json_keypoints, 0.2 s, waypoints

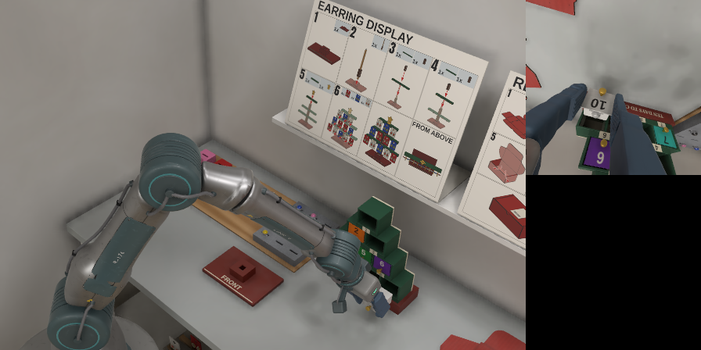R 526 -345 65, 46 1 -89, 0 100 1, 43. Base. Camera -416 -935 1277, 57 54 -62, 69 -72 0
{"arm": {"points": [470.8, -345.6, 171.3, 526.4, -376.2, 64.7, 526.1, -313.5, 65.1]}, "base": [0.0, 0.0, 0.000]}

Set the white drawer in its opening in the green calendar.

{"arm": {"points": [472.6, -347.4, 170.5, 531.0, -375.4, 65.1, 529.7, -315.2, 65.6]}, "base": [0.0, -0.2, 0.000]}
